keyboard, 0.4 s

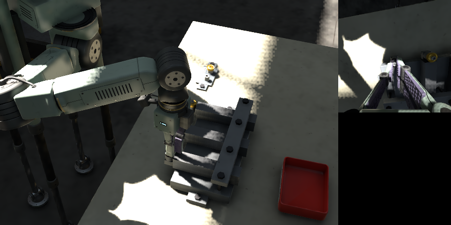R 6 805 701, 0 100 -1, 48 1 88, 8. Base. Camera 895, 0 70 72, 100 0 0

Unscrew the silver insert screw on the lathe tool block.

> w2 q20 x8
